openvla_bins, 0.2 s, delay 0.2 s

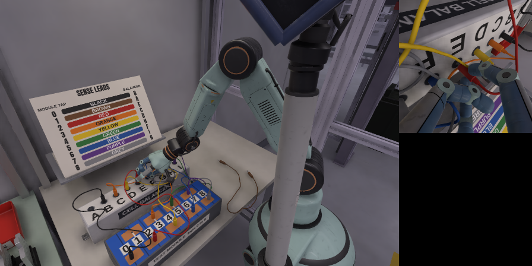R -235 176 848, -77 62 19, -61 -61 -51, 21, tips 0 28 102, 12 6 145, -12 7 145. Base. Camera 742, 3 -84 -54

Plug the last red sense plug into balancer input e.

128 128 128 128 128 128 10 128 128 128 135 131 130 121 131 130 128 128 128
